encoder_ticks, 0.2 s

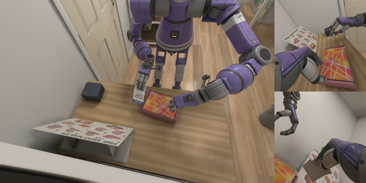R joints -5 24 -28 126 87 39 -91, 405 -142 160, 88 -12 -47, 48 7 88, 0, tips 15 42 123, 21 52 125, 4 51 125, -12 47 121. L joints 76 41 -61 95 89 -64 -28, 484 71 156, -10 -8 -99, -31 95 -5, 40, tips 15 -19 125, 21 -74 125, 4 -74 125, -13 -75 122. Torso joints 479. Base. Camera 830 -5 828, -50 -20 -84, -23 97 -10
1988,2318,1732,3487,3035,2495,1015,0,15,42,123,21,52,125,4,51,125,-12,47,121,2911,2513,1359,3125,3066,1318,1726,40,15,-19,125,21,-74,125,4,-74,125,-13,-75,122,479,0,0,2048

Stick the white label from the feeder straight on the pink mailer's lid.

2040,2227,1662,3448,3020,2509,931,0,17,49,121,21,48,123,5,48,123,-12,47,121,2912,2514,1360,3128,3066,1318,1728,40,15,-19,125,21,-73,125,4,-74,125,-13,-75,122,478,0,0,2048
